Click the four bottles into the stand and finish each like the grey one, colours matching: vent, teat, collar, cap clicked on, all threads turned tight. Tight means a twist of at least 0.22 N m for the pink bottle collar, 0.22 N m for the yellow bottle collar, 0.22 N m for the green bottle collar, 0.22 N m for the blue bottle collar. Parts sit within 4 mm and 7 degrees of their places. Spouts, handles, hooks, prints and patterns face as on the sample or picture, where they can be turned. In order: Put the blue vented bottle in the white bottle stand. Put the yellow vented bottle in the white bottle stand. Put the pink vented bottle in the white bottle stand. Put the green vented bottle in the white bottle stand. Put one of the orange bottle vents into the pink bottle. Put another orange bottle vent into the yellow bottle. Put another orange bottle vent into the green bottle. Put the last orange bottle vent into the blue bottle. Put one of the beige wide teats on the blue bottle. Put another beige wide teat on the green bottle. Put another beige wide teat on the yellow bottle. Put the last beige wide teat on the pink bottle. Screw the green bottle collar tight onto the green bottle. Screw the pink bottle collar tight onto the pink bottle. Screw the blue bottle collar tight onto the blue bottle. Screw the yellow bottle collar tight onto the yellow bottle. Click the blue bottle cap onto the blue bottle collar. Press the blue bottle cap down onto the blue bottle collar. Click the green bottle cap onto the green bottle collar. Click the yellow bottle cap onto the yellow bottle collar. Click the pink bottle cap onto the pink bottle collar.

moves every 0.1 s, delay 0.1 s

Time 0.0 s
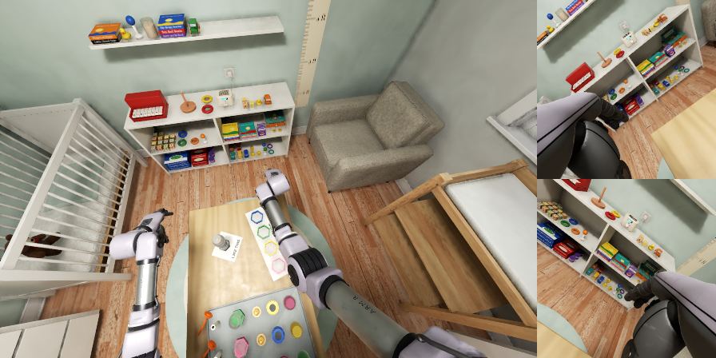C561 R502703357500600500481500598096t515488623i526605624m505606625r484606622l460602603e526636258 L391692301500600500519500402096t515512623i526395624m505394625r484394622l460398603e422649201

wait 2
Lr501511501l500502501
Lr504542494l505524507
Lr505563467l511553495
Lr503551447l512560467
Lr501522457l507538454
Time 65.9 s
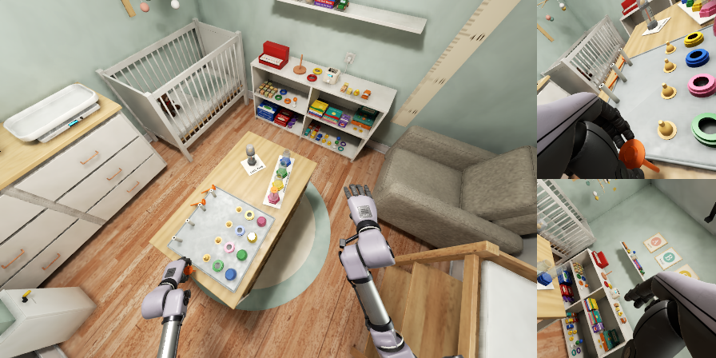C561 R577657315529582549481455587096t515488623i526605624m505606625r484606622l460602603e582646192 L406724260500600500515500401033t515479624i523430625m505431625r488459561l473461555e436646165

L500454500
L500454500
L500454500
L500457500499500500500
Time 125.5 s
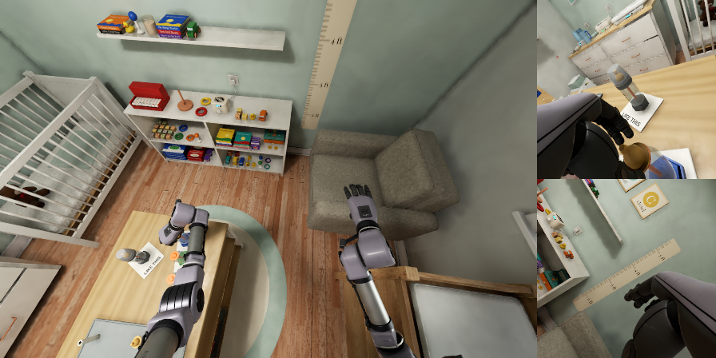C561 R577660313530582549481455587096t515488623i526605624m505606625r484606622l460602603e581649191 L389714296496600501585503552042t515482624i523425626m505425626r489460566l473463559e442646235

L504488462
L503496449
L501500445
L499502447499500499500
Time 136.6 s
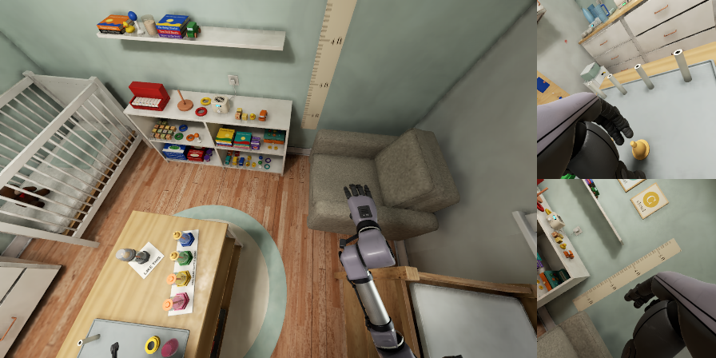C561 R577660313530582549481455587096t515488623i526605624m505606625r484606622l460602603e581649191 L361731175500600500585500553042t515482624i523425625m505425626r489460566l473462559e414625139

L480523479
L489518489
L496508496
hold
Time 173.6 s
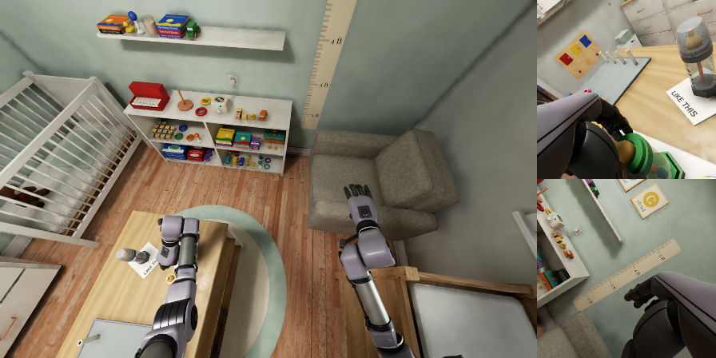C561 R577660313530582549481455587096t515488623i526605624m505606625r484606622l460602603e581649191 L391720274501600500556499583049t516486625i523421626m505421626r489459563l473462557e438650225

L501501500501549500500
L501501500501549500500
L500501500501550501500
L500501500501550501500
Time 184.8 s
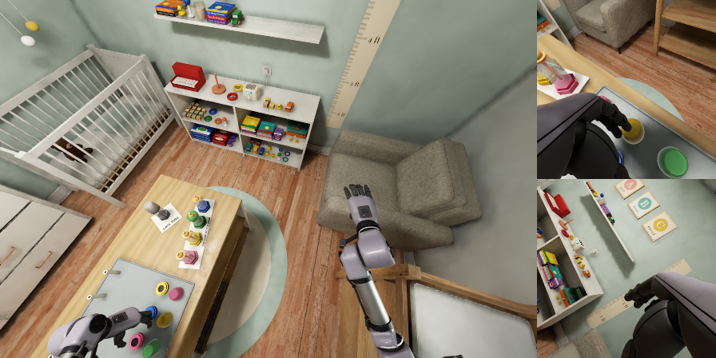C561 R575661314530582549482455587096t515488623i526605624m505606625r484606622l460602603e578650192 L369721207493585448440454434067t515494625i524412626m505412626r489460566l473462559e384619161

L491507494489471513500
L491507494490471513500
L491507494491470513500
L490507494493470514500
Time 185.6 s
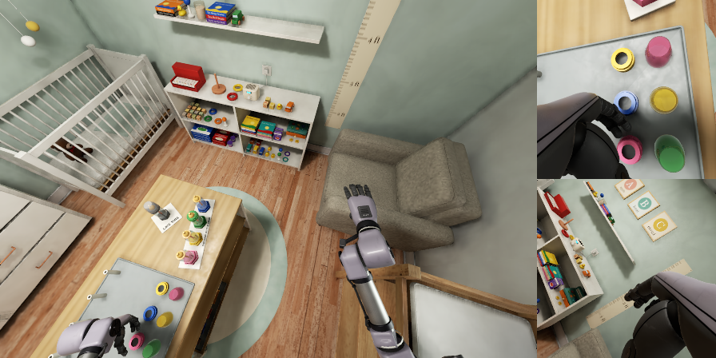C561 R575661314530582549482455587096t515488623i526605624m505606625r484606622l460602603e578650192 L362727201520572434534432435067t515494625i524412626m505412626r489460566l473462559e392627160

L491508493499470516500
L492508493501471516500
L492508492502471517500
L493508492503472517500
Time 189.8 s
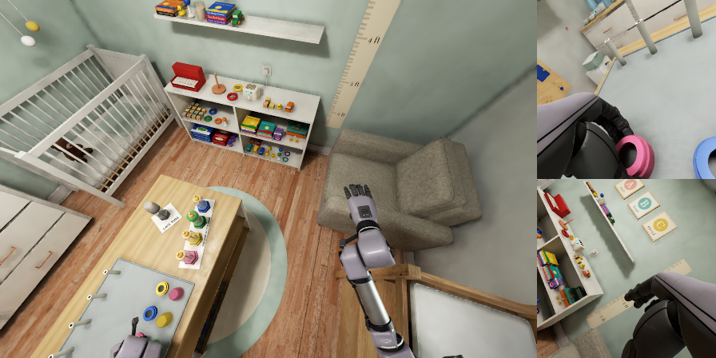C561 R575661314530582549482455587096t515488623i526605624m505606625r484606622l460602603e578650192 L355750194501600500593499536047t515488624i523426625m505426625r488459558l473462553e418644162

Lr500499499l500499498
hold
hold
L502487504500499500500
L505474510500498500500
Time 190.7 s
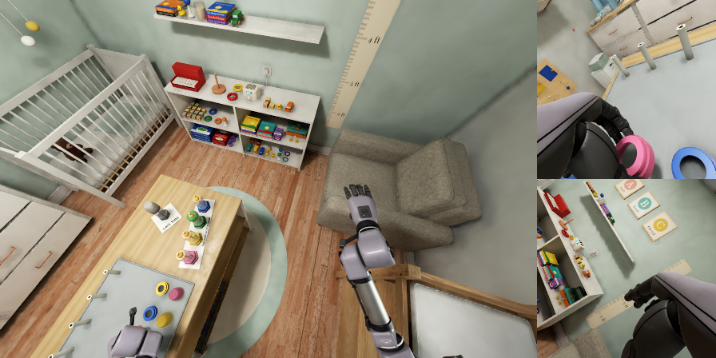C561 R575661314530582549482455587096t515488623i526605624m505606625r484606622l460602603e578650192 L360735205500600500591500541047t515488624i523426625m505426625r488458556l472461551e416641156

L521471543500494500500
L521473544500495500500
L522474545500495499500
L522474546500495499500
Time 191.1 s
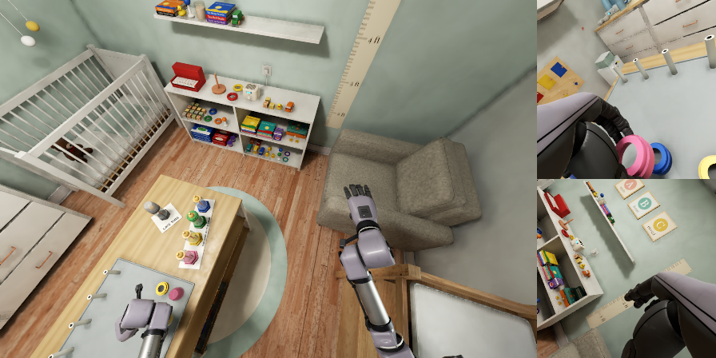C561 R575661314530582549482455587096t515488623i526605624m505606625r484606622l460602603e578650192 L370722225500600500587500549047t515488624i523426625m505426625r488458556l472461551e422647165

L522475546500494500500
L522477546500494500500
L523479547500495500500
L522480546500495500500
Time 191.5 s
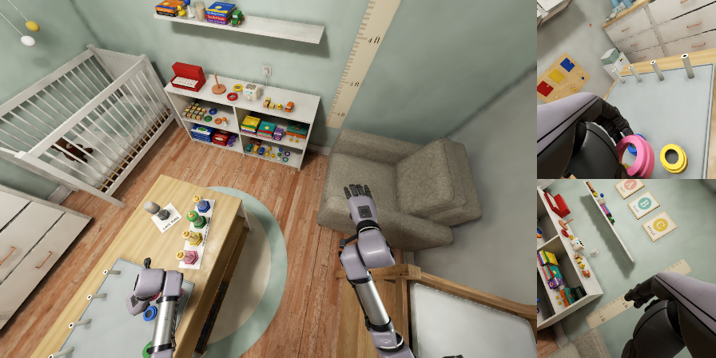C561 R575661314530582549482455587096t515488623i526605624m505606625r484606622l460602603e578650192 L378713242500600501583500556047t515488624i523426625m505426625r488458556l472461551e428652178

L523482546500495500500
L523483547500495500500
L523487547500495500500
L523491546500495500500
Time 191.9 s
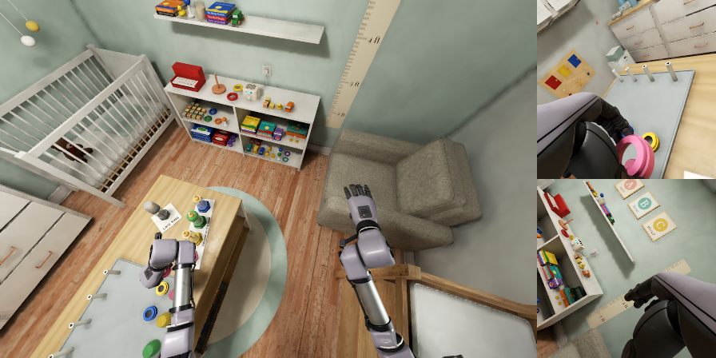C561 R575661314530582549482455587096t515488623i526605624m505606625r484606622l460602603e578650192 L390704265500600501578500563047t515488624i523426625m505426625r488458556l472461551e440656204

L518501537500496500500
L513509526500497500500
L506509512500498500500
L502503503
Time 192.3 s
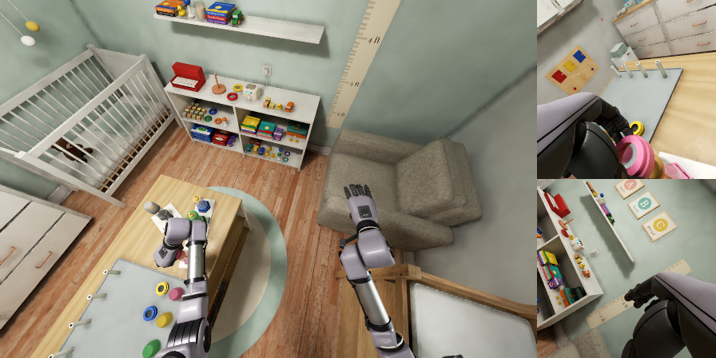C561 R575661314530582549482455587096t515488623i526605624m505606625r484606622l460602603e578650192 L396706276500600500575500566047t515488624i523426625m505426625r488458556l472461551e444654217

L500500500
hold
L500502500
L499512498500500499500
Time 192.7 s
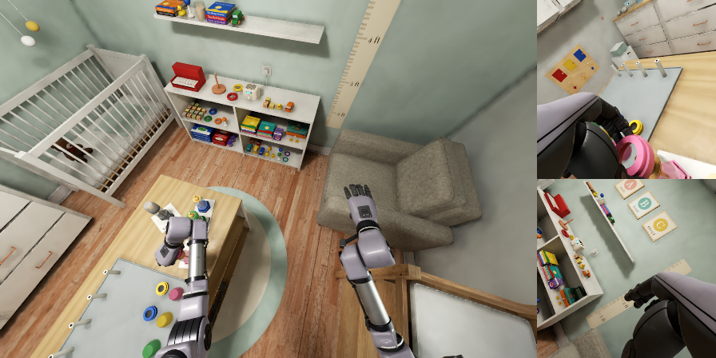C561 R575661314530582549482455587096t515488623i526605624m505606625r484606622l460602603e578650192 L396706276500600500575500566047t515488624i523426625m505426625r488458556l472461551e444654217

L498523497501500498500
L499526498
L500522500
L500518501
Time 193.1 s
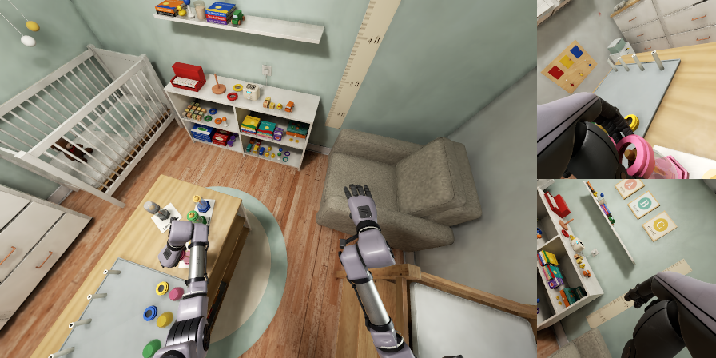C561 R575661314530582549482455587096t515488623i526605624m505606625r484606622l460602603e578650192 L396716276502600501575498566047t515488624i523426625m505426625r488458556l472461551e443654217

L500514500
L500510499
Lt502480498i500506500m500509499r500499499l500499500
hold
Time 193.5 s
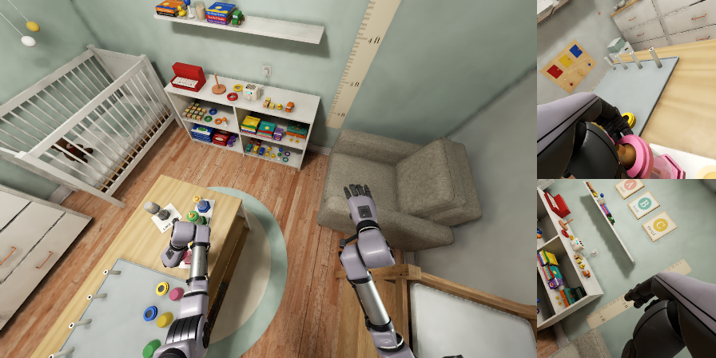C561 R578660313530582549482455587096t515488623i526605624m505606625r484606622l460602603e581648191 L398717275501600501575499567047t514490624i523427625m505428624r488458556l472461551e446652217

hold
hold
L501503499
L501501499
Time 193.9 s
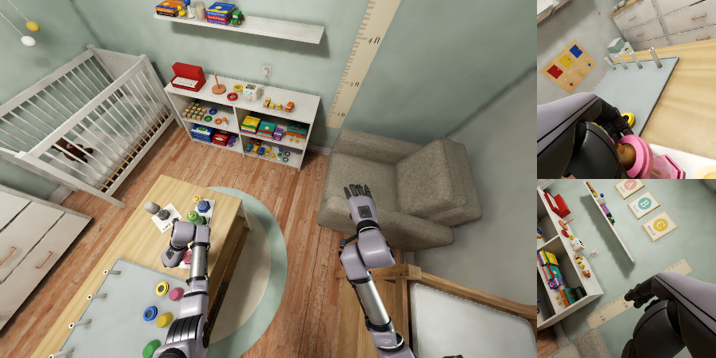C561 R578660313530582549482455587096t515488623i526605624m505606625r484606622l460602603e581648191 L398717275501600501575499567047t514490624i523427625m505427624r488457555l472460551e446652217

hold
hold
L500501499
hold
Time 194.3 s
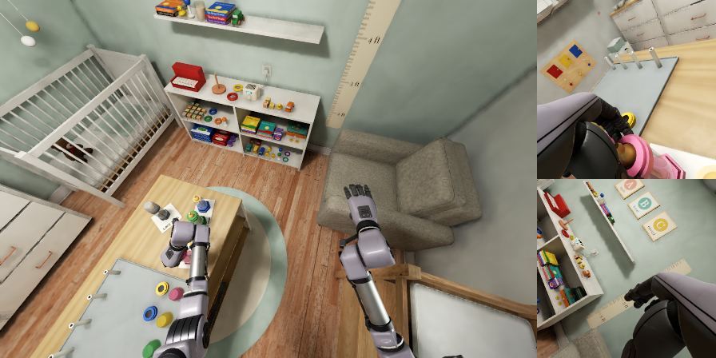C561 R578659313530582549482455587096t515488623i526605624m505606625r484606622l460602603e581648191 L398717275501600501575498566047t515489624i523426625m505427625r488457555l472460551e446652217

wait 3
L500502498
hold
L500501498
hold
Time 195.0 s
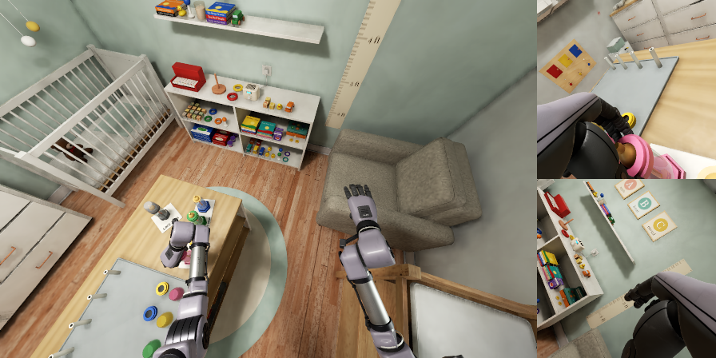C561 R578659313530582549482455587096t515488623i526605624m505606625r484606622l460602603e581648191 L398717275501600501575498566047t515489624i523426626m505426625r488457555l472460551e446652217

hold
hold
L500501500
hold
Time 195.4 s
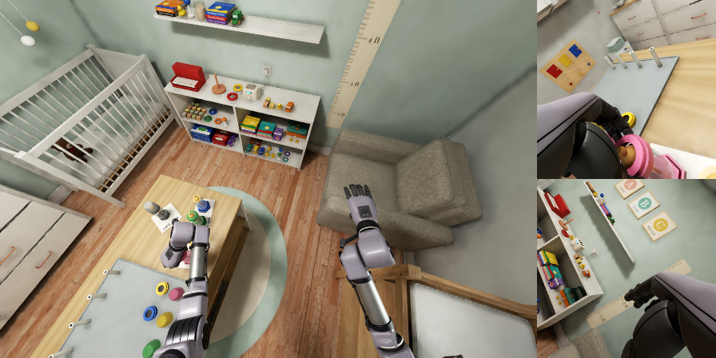C561 R575661314530582549482455587096t515488623i526605624m505606625r484606622l460602603e578650192 L395718276502600501575498566047t515488624i523426626m505426626r488457555l472460551e443654218

hold
hold
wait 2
L500502500
hold
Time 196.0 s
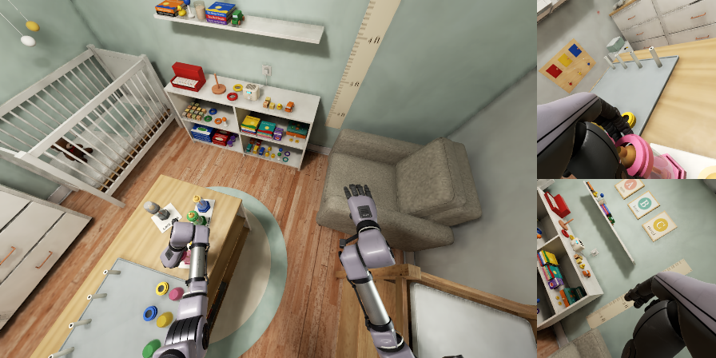C561 R575661314530582549482455587096t515488623i526605624m505606625r484606622l460602603e578650192 L395718276502600501575498566047t515488624i523426626m505426626r488457555l472460551e443654218

hold
L501501499
hold
hold
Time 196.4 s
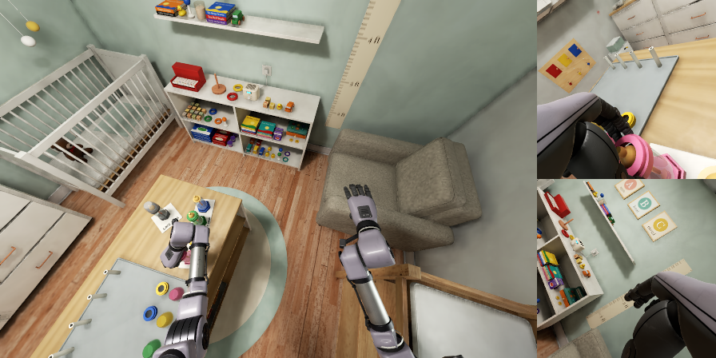C561 R575661314530582549482455587096t515488623i526605624m505606625r484606622l460602603e578650192 L395718276502600501575498566047t515488624i523426626m505426626r488457555l472460551e443654217

L501502500
hold
hold
L502501500
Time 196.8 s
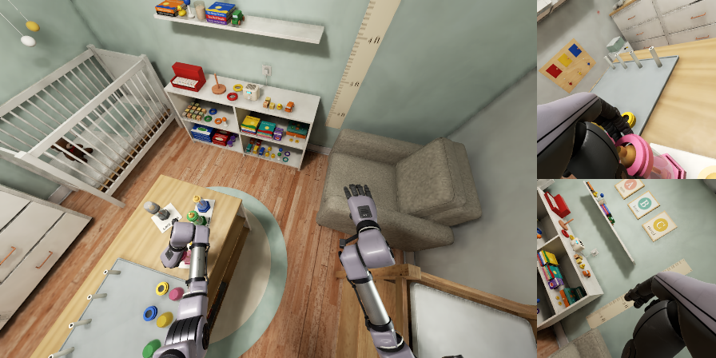C561 R578659313530582549482455587096t515488623i526605624m505606625r484606622l460602603e581648191 L398717274502600501575498566047t515488624i523426626m505426626r488457555l472460551e446652216

Li500508498m500511496
L502502500
hold
hold
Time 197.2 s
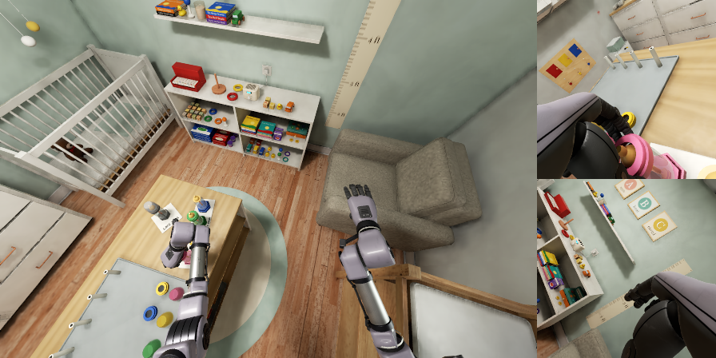C561 R578659313530582549482455587096t515488623i526605624m505606625r484606622l460602603e581648191 L398717274502600501575498566047t515488624i523426625m505426625r488457555l472460551e446652216

hold
hold
L500492500
L500483500
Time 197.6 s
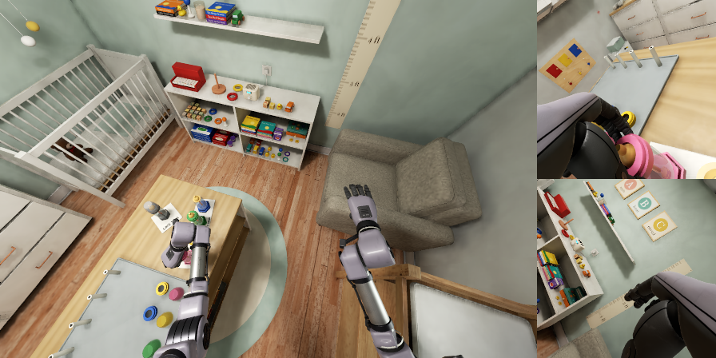C561 R575661314530582549482455587096t515488623i526605624m505606625r484606622l460602603e578650192 L396719276502600501575498566047t515488624i523426625m505426625r488457555l472460551e443654218

L500480500
L500480500
L500480500
L499481500
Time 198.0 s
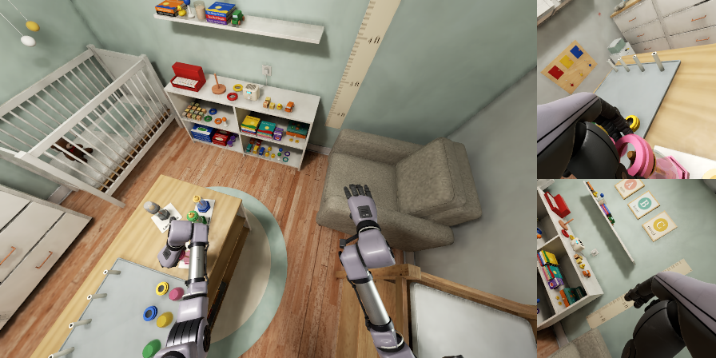C561 R575661314530582549482455587096t515488623i526605624m505606625r484606622l460602603e578650192 L396711276502600501575498566047t515488624i523426625m505426625r488457555l472460551e444654216

L500488500
hold
hold
hold
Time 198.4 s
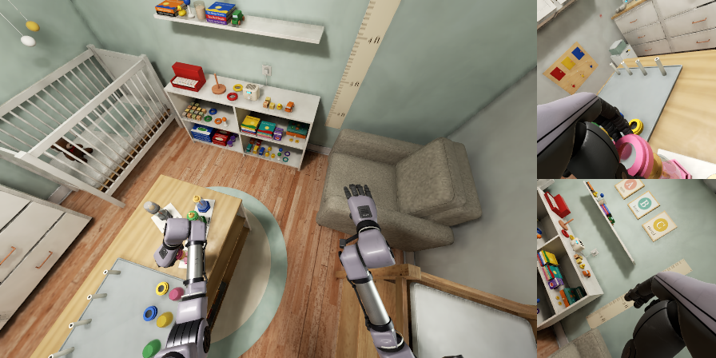C561 R575661314530582549482455587096t515488623i526605624m505606625r484606622l460602603e578650192 L396706275502600501575498566047t515488624i523426625m505426625r488457555l472460551e444654216

L499512502
L499524502
L499526501501499500500
L500522500t500481497
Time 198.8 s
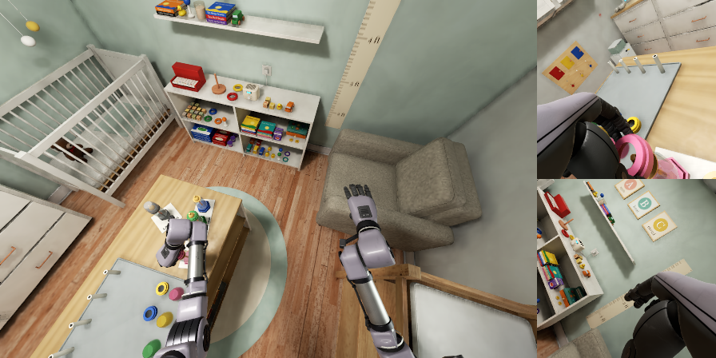C561 R575661314530582549482455587096t515488623i526605624m505606625r484606622l460602603e578650192 L395711276502600501575498566047t515488624i523426625m505426625r488457555l472460551e443654217

L500518500
L500515500
L500508500
hold
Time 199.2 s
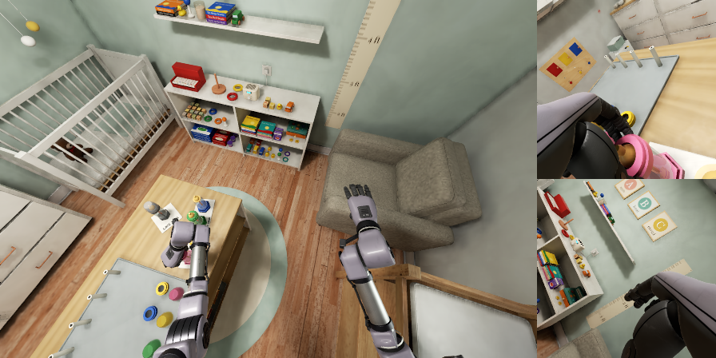C561 R575661314530582549482455587096t515488623i526605624m505606625r484606622l460602603e578650192 L395719276501600502574498567047t514489624i523427625m505427624r488457555l472460551e443653218

Li500506500m500509499
hold
hold
hold
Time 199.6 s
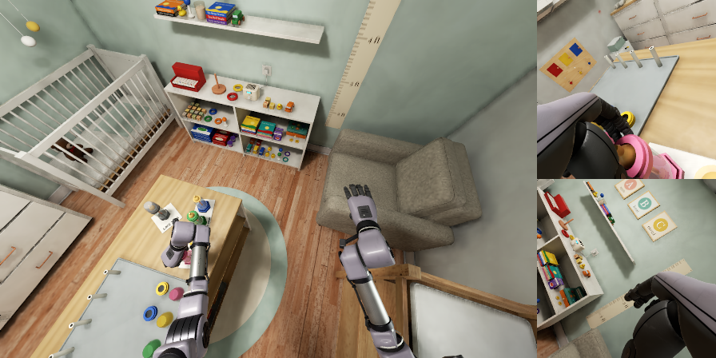C561 R578660313530582549482455587096t515488623i526605624m505606625r484606622l460602603e581648191 L398718275501600502574498567047t514489624i523427625m505427624r488457555l472460551e446652217

L501502500
L501501500
hold
L500501499t502480498
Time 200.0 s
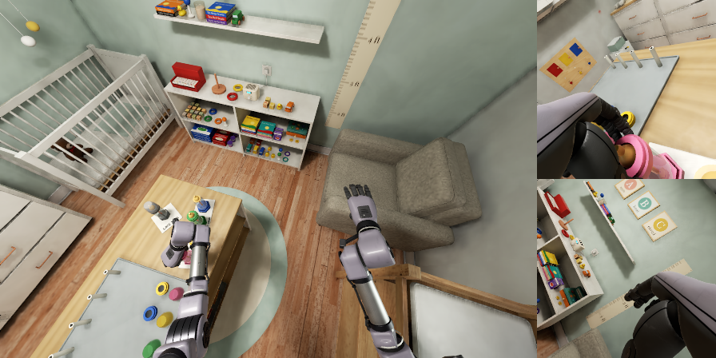C561 R578659313530582549482455587096t515488623i526605624m505606625r484606622l460602603e581648191 L398717275501600502574498567047t514489624i523426626m505426625r488457555l472460551e446652217

hold
hold
hold
L500502499
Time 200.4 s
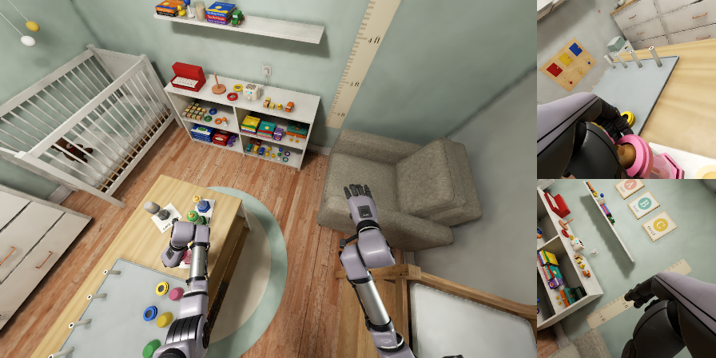C561 R575661314530582549482455587096t515488623i526605624m505606625r484606622l460602603e578650192 L395719276501600502574498567047t514489624i523426626m505426625r488457555l472460551e443654218

hold
hold
L500501499
hold
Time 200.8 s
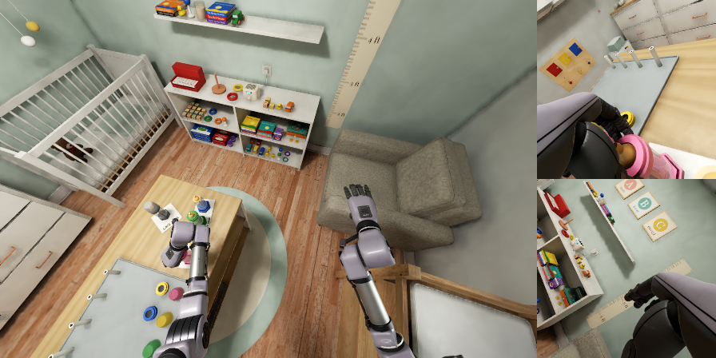C561 R575661314530582549482455587096t515488623i526605624m505606625r484606622l460602603e578650192 L395719276501600502574498567047t514489624i523426626m505426625r488457555l472460551e443654218

L500502499
hold
hold
hold
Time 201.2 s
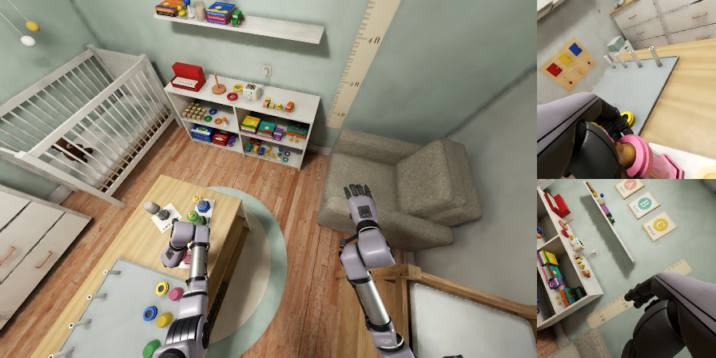C561 R575661314530582549482455587096t515488623i526605624m505606625r484606622l460602603e578650192 L395719276501600502574498567047t514489624i523426626m505426625r488457555l472460551e443654218

hold
hold
hold
hold
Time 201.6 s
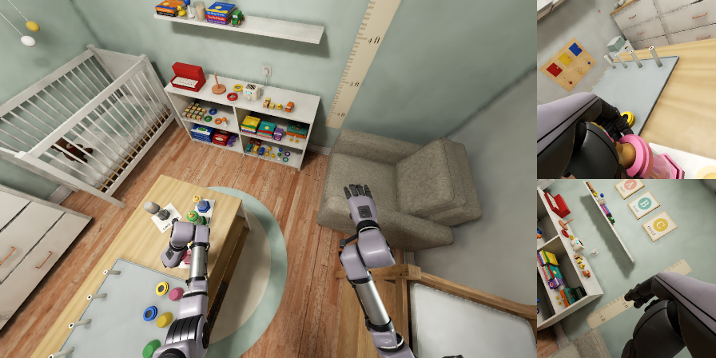C561 R575661314530582549482455587096t515488623i526605624m505606625r484606622l460602603e578650192 L395719276501600502574498567047t514489624i523426626m505426625r488457555l472460551e443654218

hold
Lt503480498m500511497
L500501499
hold
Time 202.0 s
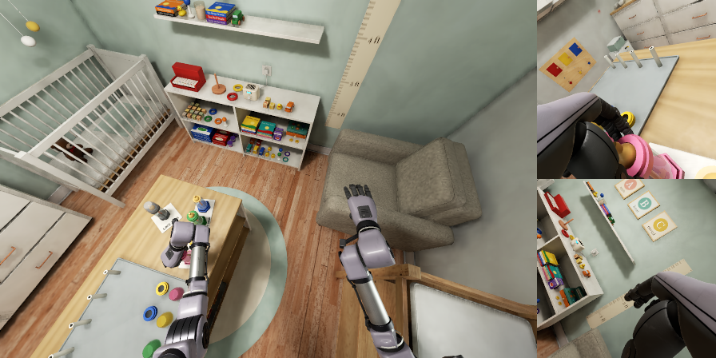C561 R575661314530582549482455587096t515488623i526605624m505606625r484606622l460602603e578650192 L395719276501600502574498567047t515489624i523426626m505426625r488457555l472460551e443654218

hold
L500501500
L499501500
L499501500
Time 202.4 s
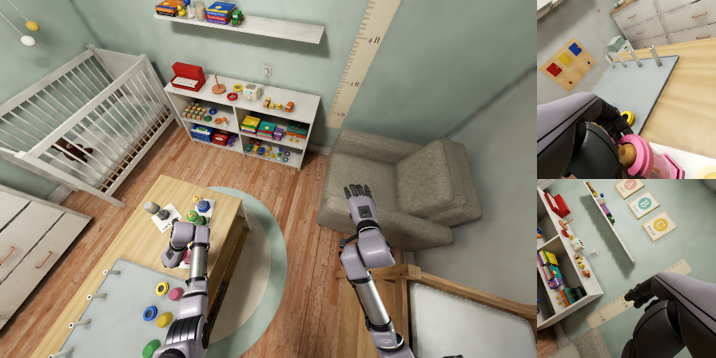C561 R575661314530582549482455587096t515488623i526605624m505606625r484606622l460602603e578650192 L395719276502600502574498567047t516488624i523426626m505426625r488457555l472460551e443654218

L499502500
L499502500
L499502500t500481497i500508498
hold
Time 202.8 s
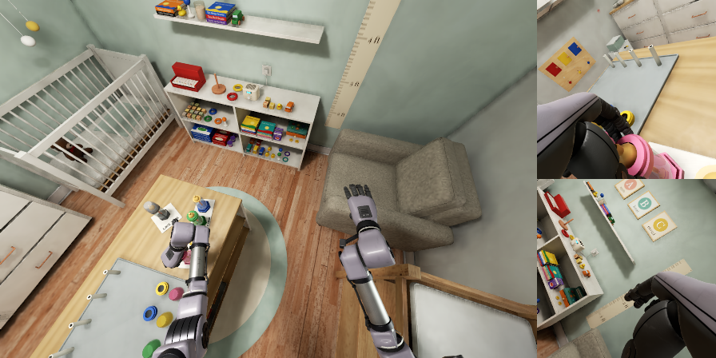C561 R575661314530582549482455587096t515488623i526605624m505606625r484606622l460602603e578650192 L395720276502600502574497567047t516489624i523426626m505426625r488457555l472460551e443654218

L499501500
L499502500
hold
hold
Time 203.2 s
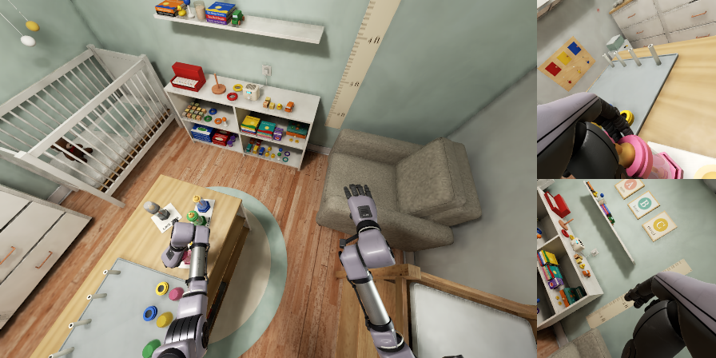C561 R575661314530582549482455587096t515488623i526605624m505606625r484606622l460602603e578650192 L395721276502600502574497567047t514489624i523427625m505426625r488457555l472460551e443653218

L500501499500503500500t503483499i500505499m500510497
L501500499500505500500t503487500i500503500m500508498
L501500499499507501500t502490500i501502500m500506498
L500500500499509501500t500492500i501502500m500505499r500500501
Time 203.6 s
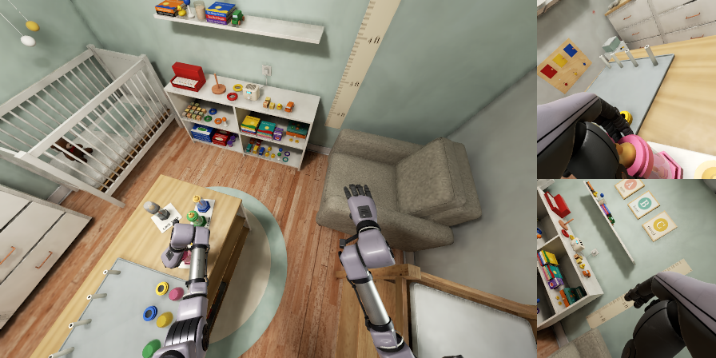C561 R575661314530582549482455587096t515488623i526605624m505606625r484606622l460602603e578650192 L395721276502600502578497562048t516489624i523426626m505426626r488457555l472460551e443654216

L500500500500513501500t499493500m500505499r500501502l500500501
L500501500500518501500t499494500i500502500m500504499r500501503l500501502
L500501500500522501500t500495500r500501503l500501503
L500501501500526501500i500501500r500501503
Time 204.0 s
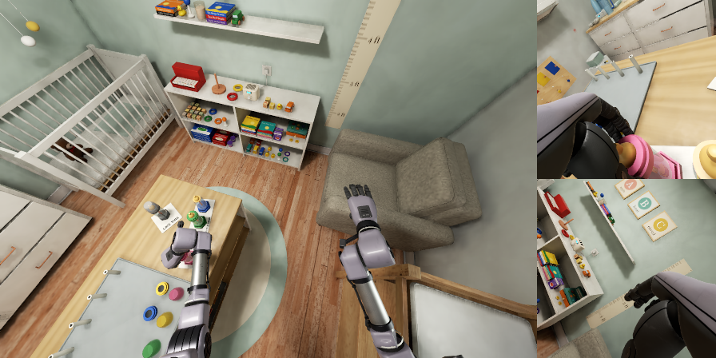C561 R575661314530582549482455587096t515488623i526605624m505606625r484606622l460602603e578650192 L395721276502600502591497541049t515489625i523425626m505426626r488458558l472461553e445655211

L501501501501535501500t500496500m500503499l500501502
L501501502501543501500r500501502l500501502
L501500502502547501500r500501502
L501500502502549501500t499496500l500500502
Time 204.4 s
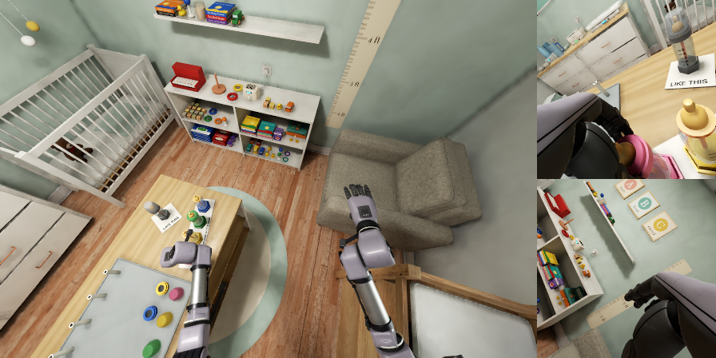C561 R575661314530582548482455587096t515488623i526605624m505606625r484606622l460602603e578650192 L395721277502600501599498484049t515489625i523425626m505425626r489459561l473462555e446656196

L502500501502548501500r500500502
L502500501502548501500
L502500501502549501500
L502500501502548501500
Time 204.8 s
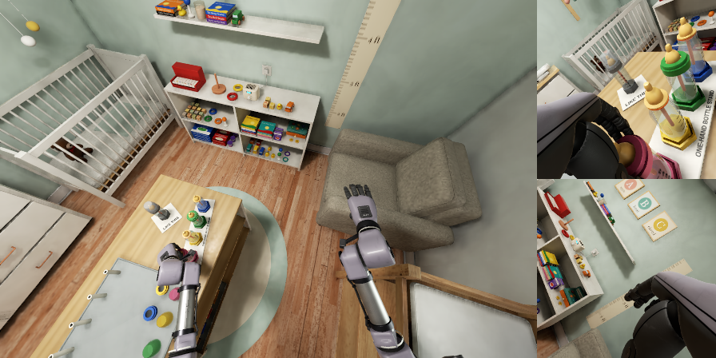C561 R575661314530582548482455587096t515488623i526605624m505606625r484606622l460602603e579650192 L396721277502600501571500429049t515489625i523425626m505425626r489459563l473462557e441656185

L502500500502548501500t501497500
L503500500501548500500
L503500500501548500500
L503500500501549500500t500497500
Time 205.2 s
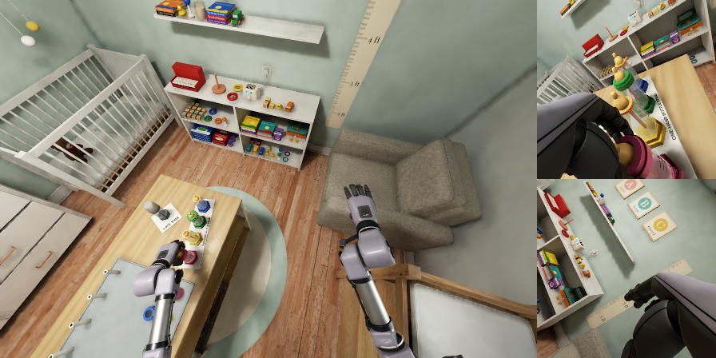C561 R575661314530582549482455587096t515488623i526605624m505606625r484606622l460602603e579650192 L397721277501600502499502400049t515489625i523425626m505425626r489459563l473461557e422651179

L502500499501549500500
L502500499501548500500
L502500498501548499500
L502500498500549499500
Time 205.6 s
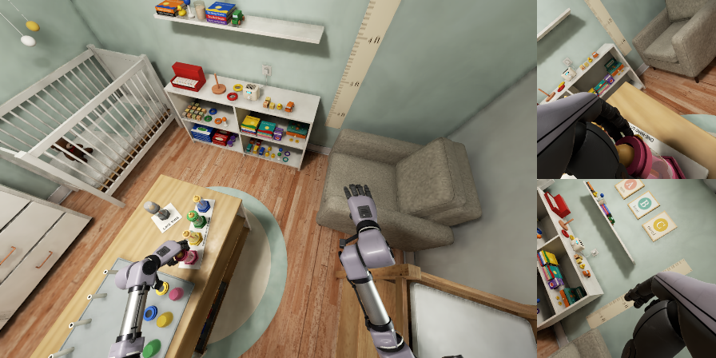C561 R578659313530582549482455587096t515488623i526605624m505606625r484606622l460602603e581648191 L400720275500600502441502419049t515490625i523426626m505426626r489459563l473461557e413646184

L501500498500549500500
L501500498500550500500
L501500498500549500500
L500500499500549500500
